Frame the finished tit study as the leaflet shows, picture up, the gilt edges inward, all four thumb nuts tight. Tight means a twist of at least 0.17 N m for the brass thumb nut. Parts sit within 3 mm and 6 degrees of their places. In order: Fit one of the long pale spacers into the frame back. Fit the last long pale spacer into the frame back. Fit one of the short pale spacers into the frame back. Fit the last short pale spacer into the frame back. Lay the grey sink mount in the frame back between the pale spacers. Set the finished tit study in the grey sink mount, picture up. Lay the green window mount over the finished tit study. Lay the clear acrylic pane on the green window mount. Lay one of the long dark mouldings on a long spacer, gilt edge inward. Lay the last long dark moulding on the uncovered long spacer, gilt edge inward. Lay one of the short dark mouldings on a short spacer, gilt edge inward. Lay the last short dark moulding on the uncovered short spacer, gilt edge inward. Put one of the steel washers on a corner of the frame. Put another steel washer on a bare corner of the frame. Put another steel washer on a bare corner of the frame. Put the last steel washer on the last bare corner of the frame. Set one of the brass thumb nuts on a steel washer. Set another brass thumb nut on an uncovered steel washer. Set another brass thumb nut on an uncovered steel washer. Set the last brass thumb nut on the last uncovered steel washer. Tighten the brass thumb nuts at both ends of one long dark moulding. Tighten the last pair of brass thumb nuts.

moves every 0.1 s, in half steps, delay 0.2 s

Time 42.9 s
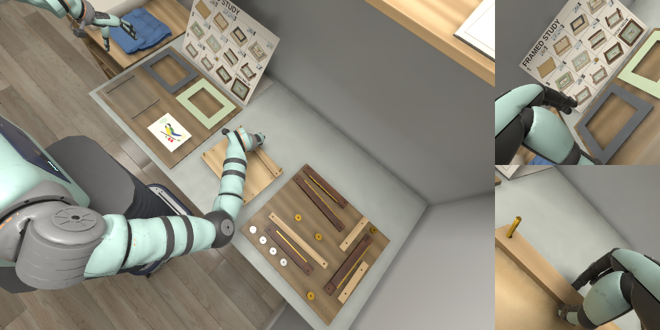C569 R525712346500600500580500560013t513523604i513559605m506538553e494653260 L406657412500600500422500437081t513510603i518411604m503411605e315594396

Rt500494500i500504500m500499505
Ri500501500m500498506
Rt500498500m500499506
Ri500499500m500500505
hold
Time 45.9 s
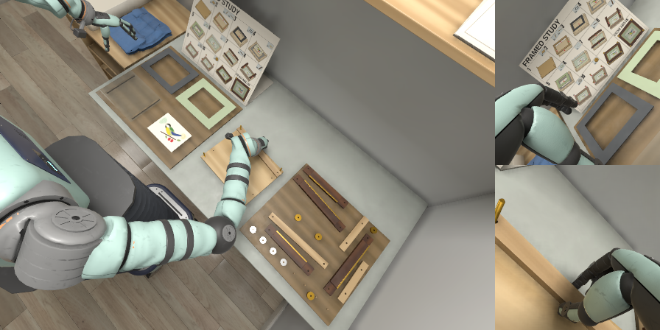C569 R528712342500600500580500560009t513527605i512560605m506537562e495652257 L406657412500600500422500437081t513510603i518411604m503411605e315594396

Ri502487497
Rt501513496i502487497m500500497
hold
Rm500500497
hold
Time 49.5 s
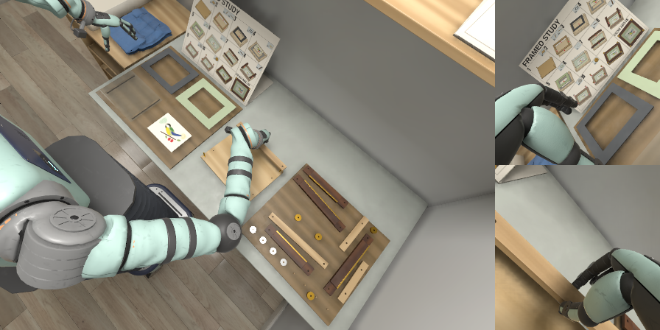C569 R529702344505600495577500564008t513527604i513559605m506538553e498647257 L406657412500600500422500437081t513510603i518411604m503411605e315594396

R499500497502500501500
R499502497503502502500
R501502498505500503500
R501500498
R499500497503500502500
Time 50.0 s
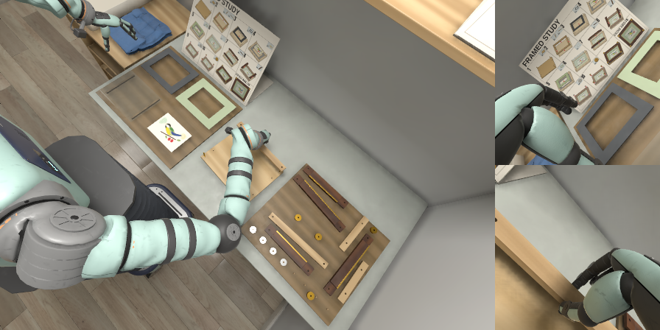C569 R530703344503600497577500564008t513527604i513559605m506538553e498648257 L406657412500600500422500437081t513510603i518411604m503411605e315594396

R498500496503502502500
hold
R499498497502500501500
R499500497
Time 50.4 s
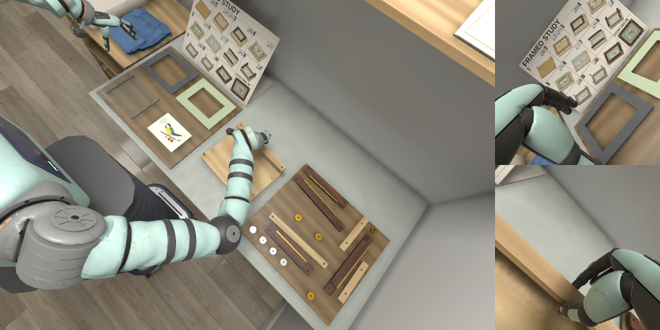C569 R530703344501600499577500564008t513527604i513559605m506538553e498648256 L406657412500600500422500437081t513510603i518411604m503411605e315594396

R499500497
hold
hold
R499498497502500501500
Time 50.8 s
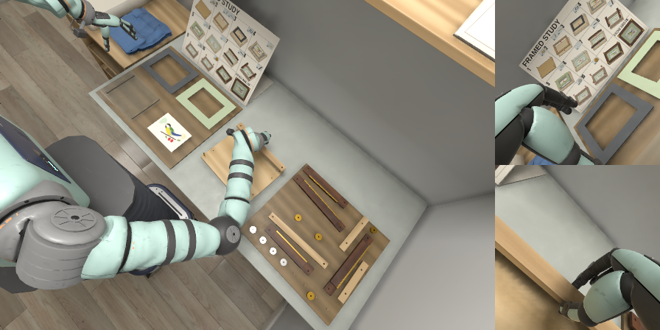C569 R530704343501600499577500564008t513527604i513559605m506538553e498648256 L406657412500600500422500437081t513510603i518411604m503411605e315594396

R499500497503500502500
R501500498503500502500
R500500500503500502500
R498500499503500502500
R498500496
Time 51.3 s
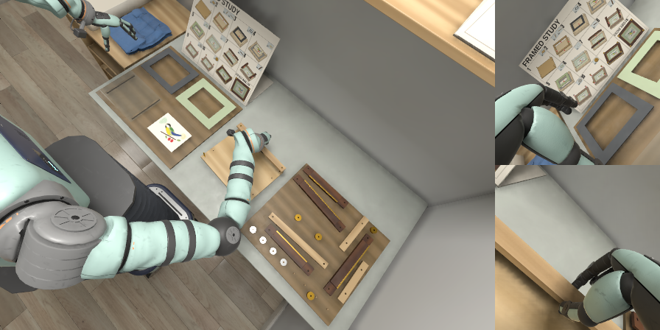C569 R530704344500600501577500564008t513527604i513559605m506538553e498648256 L406657412500600500422500437081t513510603i518411604m503411605e315594396

R498500496502502501500
hold
R499498497
R499498497502500501500
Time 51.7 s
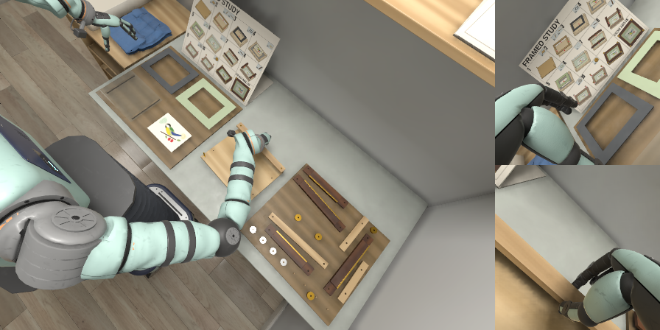C569 R530705343498600503577500563008t513527604i513559605m506538553e497649255 L406657412500600500422500437081t513510603i518411604m503411605e315594396

hold
hold
R498508499
R498520499
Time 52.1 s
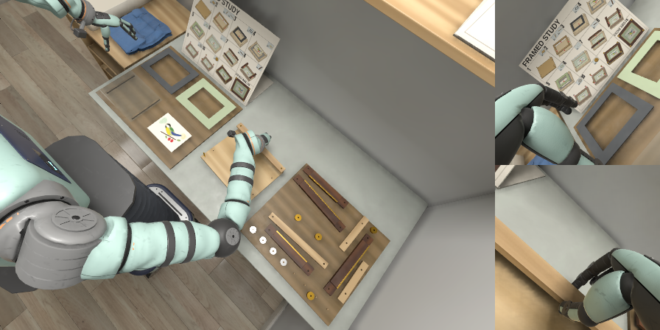C569 R530705343498600503577500563008t513527604i513559605m506538553e497649255 L406657412500600500422500437081t513510603i518411604m503411605e315594396

R498522499
R499520497
R498514499499500502500
R499508497t502509497i500490498
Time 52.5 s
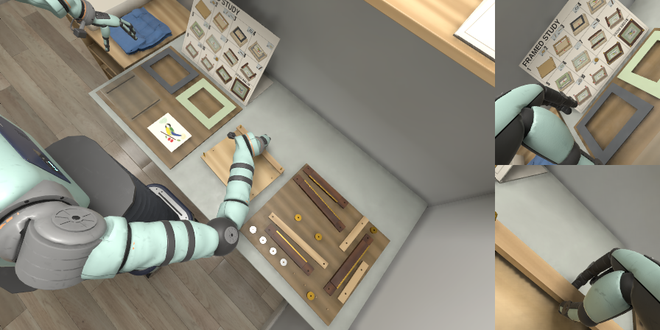C569 R530710343498600503577500563008t513527604i513559605m506538553e496650256 L406657412500600500422500437081t513510603i518411604m503411605e315594396

R499502497t501503499i500497499
Rt500499500i500501500
R498498499t500499500
Rt500498500i500502500
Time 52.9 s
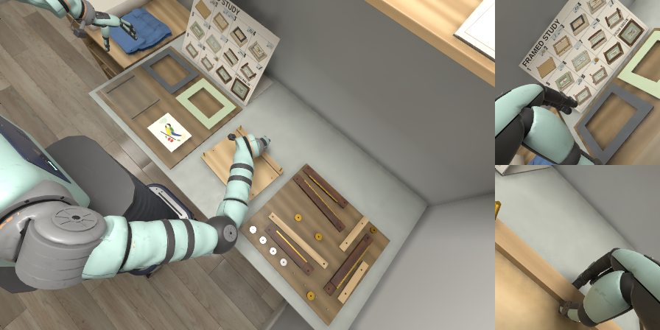C569 R530712343497600502577501563009t513527604i513559605m506538553e496651257 L406657412500600500422500437081t513510603i518411604m503411605e315594396

Rt500497500i500502500
Rt500496500i500504500
Rt500495500i500502500
Ri501500500
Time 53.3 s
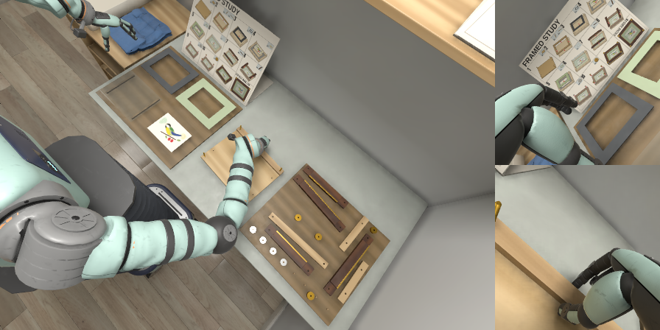C569 R530712343497600502577501563014t513524604i513563605m506538553e496651257 L406657412500600500422500437081t513510603i518411604m503411605e315594396

Ri501497500
Ri500497500
Rt501499500
hold
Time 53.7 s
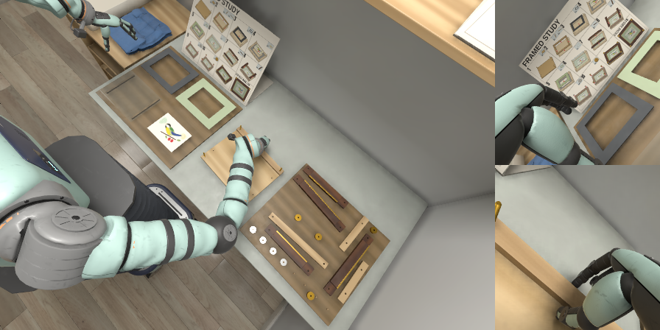C569 R530712343497600502577501563016t513521604i514561605m506538553e496651257 L406657412500600500422500437081t513510603i518411604m503411605e315594396

hold
R499478497
R499456497
R499440497m500500501e518476491
R501432491t500497500m500499504
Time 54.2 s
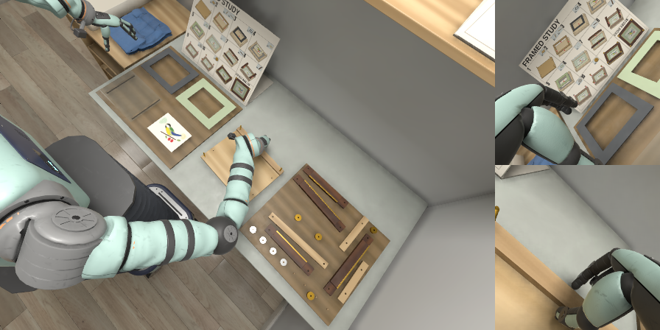C569 R530706343497600503578501563017t514520604i513561605m506538553e497650256 L406657412500600500422500437081t513510603i518411604m503411605e315594396

R512444465500498500500t499497500m500498506
R524462437500496500500i499501500m500499506
R532480418500496500500m499500505
R536492409498496499500i500501500
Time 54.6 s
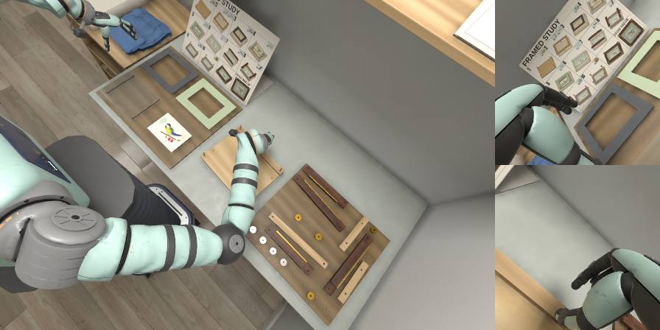C569 R533696334498600503576500565018t513517604i513561605m506536559e501644247 L406657412501600500422500437081t513510603i518411604m503411605e315594396

R537498404498494499500m500500502
R537498404
R535498407500496500500
R535498407498494499500
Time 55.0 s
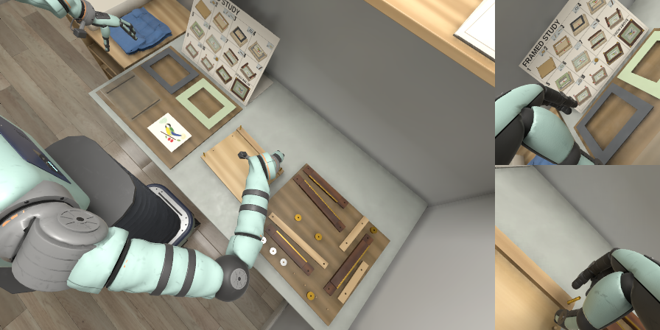C569 R542696314498600502574500567019t513517604i513562605m505536562e502637230 L406657412500600500422500437081t513510603i518411604m503411605e315594396

R536498406498494499500
R534498405498496499500
R536496406498496499500
R535496407500494500500
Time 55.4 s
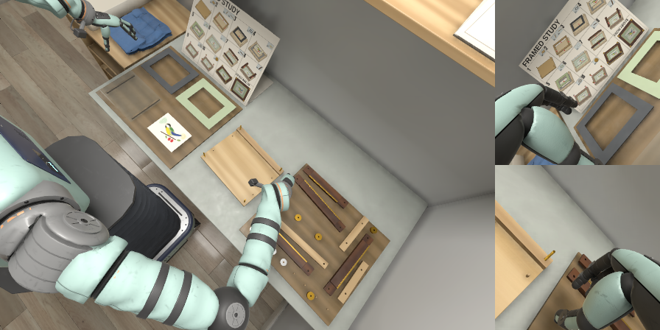C569 R549696296499600501572500570019t513517604i513562605m506536562e501628216 L406657412500600500422500437081t513510603i518411604m503411605e315594396

R535498407
R535498407498496499500
R535496407498494499500
R534500409498494499500
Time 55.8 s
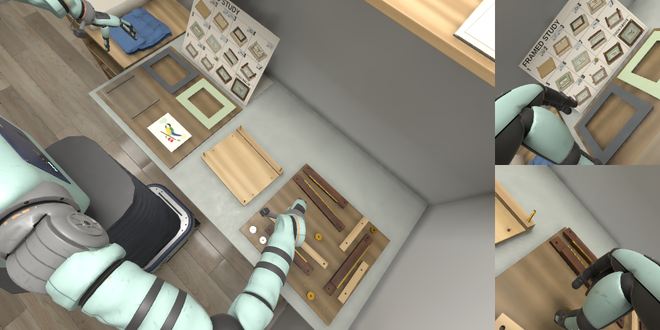C569 R557696275500600501569500572019t513517604i513562605m506536562e499618208 L406657412500600500422500437081t513510603i518411604m503411605e315594396

R528514424
R520528443
R509520470500498500500
R500506490
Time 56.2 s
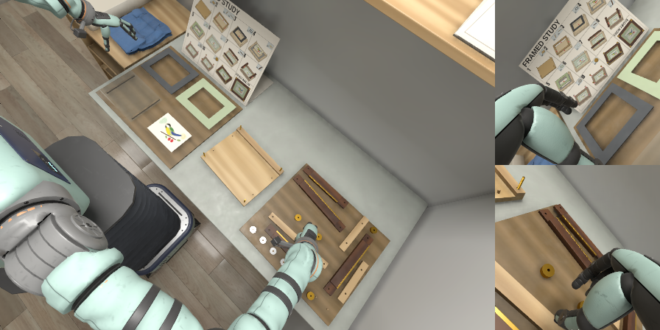C569 R563700258500600501567500574019t513517604i513562605m506536562e496620205 L406657412500600500422500437081t513510603i518411604m503411605e315595396

R498498499498500499500
R497496501
hold
R497500501
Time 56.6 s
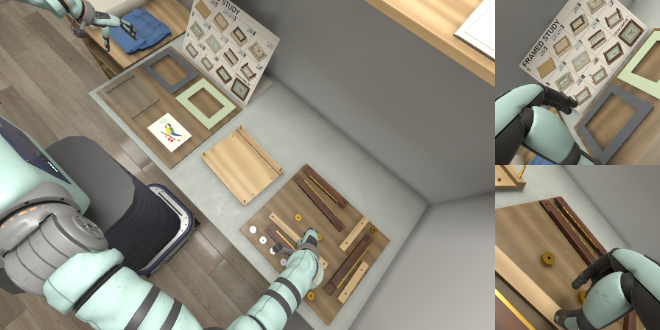C569 R564700258500600500567500575019t513517604i513562605m506536562e496621205 L406657412500600500422500437081t513510603i518411604m503411605e315595396

R498518499i500499500
R498534499
R498538499
R498534499
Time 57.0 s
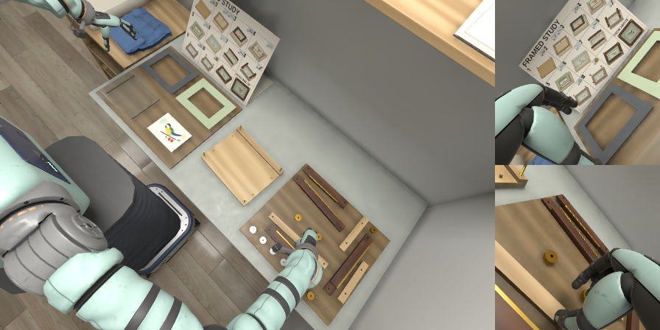C569 R564706258500600500567500575019t513517604i513561605m506536562e496625206 L406657412500600500422500437081t513510603i518411604m503411605e315595396

R497524501
R497516501
R497512498
R498510499t500502500i500498500
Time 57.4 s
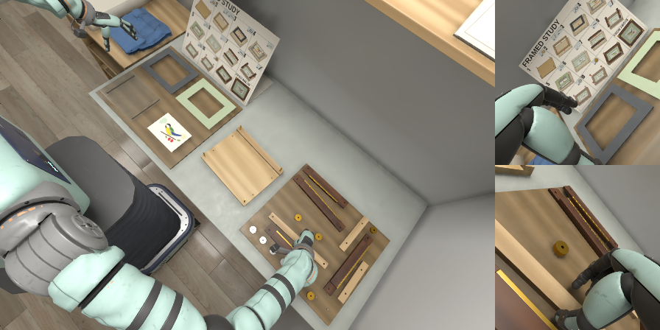C569 R564711258500600500567500575019t513517604i513561605m506536562e495631208 L406657412500600500422500437081t513510603i518411604m503411605e315594396

R498506499t500504500i500495500
R498502499t500504500
Rt500504500i500495500
Rt500504500i500495500
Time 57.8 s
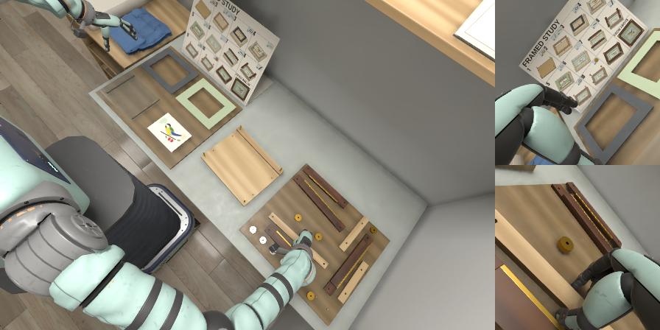C569 R564713258500600500567500575014t513520604i513558605m506536562e495632209 L406657412500600500422500437081t513510603i518411604m503411605e315594396

Ri500495500
Rt500501500i500497499
R498496499t500505499i501493498m500500499
R498488499t501510497i502489496m500500497
R498474499t501512497i502489497
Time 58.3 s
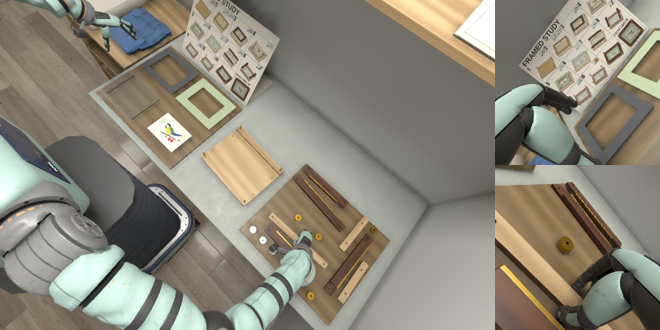C569 R563713258500600500567500575011t513522605i513555605m506536562e495632209 L406657412500600500422500437081t513510603i518411604m503411605e315595396

R498458499t501513497i501488497m500500497
R497446501m500500497
R497438501t501512497
R497440501m500500497e508446488
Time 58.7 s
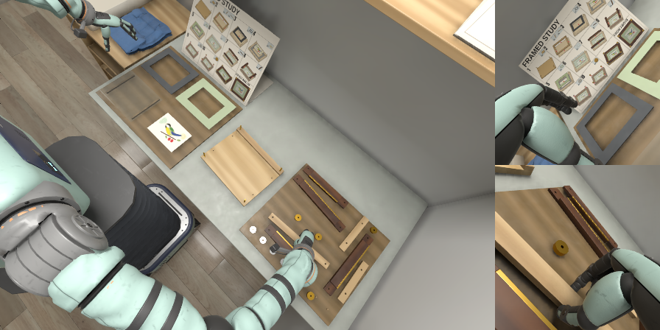C569 R564705258500600500567500575010t513523604i513555605m506536558e495626206 L406657412500600500422500437081t513510603i518411604m503411605e315594396

R497460501e506464495
hold
Ri502488496m500500498
hold
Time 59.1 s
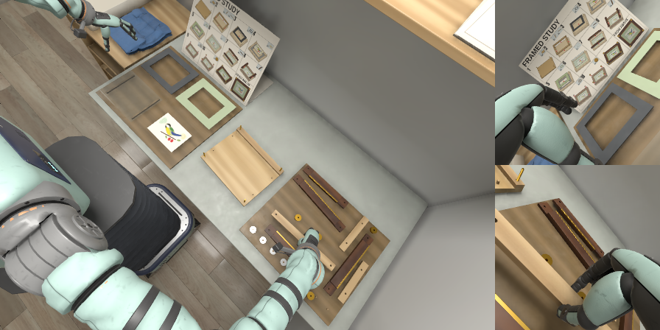C569 R563697258500600500567500574010t513523604i513555605m506536555e496618204 L406657412500600500422500437081t513510603i518411604m503411605e315595396

R493496503
R465494527500502500500m500501499
R433494551500504500500
R417494564
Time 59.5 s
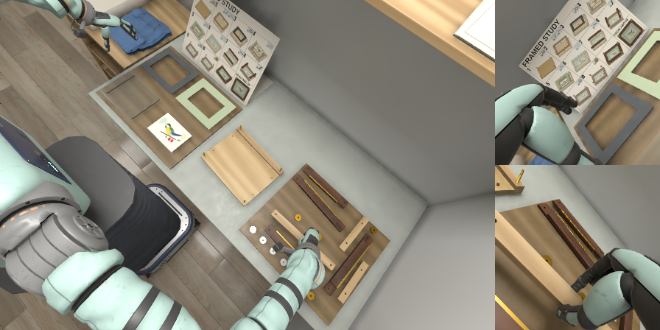C569 R562698259500600500567500574010t513523604i513554605m506536554e497616204 L406657412500600500422500437081t513510603i518411604m503411605e315595396

R415494567499502502500e495506494
R416494566499504502500
R417494564502504501500
R420494564503504499500
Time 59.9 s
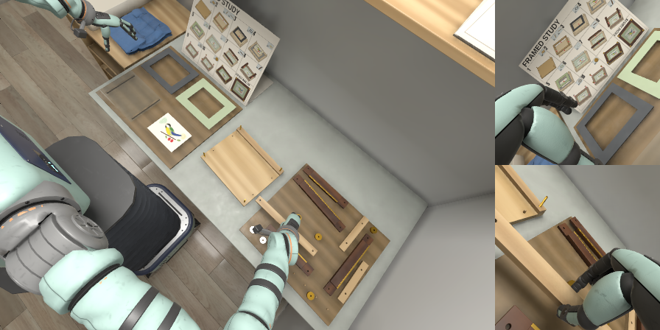C569 R543697275500600499569501572010t513523604i513554605m506537553e496615203 L406657412500600500422500437081t513510603i518411604m503411605e315595396

R420494564
R420494564500504500500
R418494565
R418494565502502501500
